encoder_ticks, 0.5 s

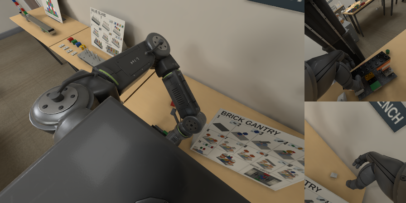R joints 101 75 -89 114 79 -68 32, 512 -311 1126, 0 0 -100, 98 18 0, 44, tips 13 11 104, 20 67 105, 6 67 105, -8 34 55, -18 33 50. L joints 84 10 -118 120 105 -69 -78, 208 36 887, 10 18 -98, 99 -6 9, 18, tips 13 -17 91, 14 -58 92, 5 -37 62, -8 -34 55, -18 -33 50. Torso joints 770. Base. Camera 105 38 1422, 38 29 -88, 61 -79 0
3199,2899,1037,3342,2943,1279,2407,44,13,11,104,20,67,105,6,67,105,-8,34,55,-18,33,50,2999,2167,708,3412,3239,1260,1163,18,13,-17,91,14,-58,92,5,-37,62,-8,-34,55,-18,-33,50,770,0,0,2048

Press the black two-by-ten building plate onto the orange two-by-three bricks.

3199,2899,1037,3342,2943,1279,2407,44,13,11,104,20,68,105,6,67,105,-8,34,55,-18,33,49,2971,2173,731,3389,3252,1276,1106,7,14,-24,91,15,-49,92,5,-37,62,-8,-34,55,-18,-33,50,770,0,0,2048
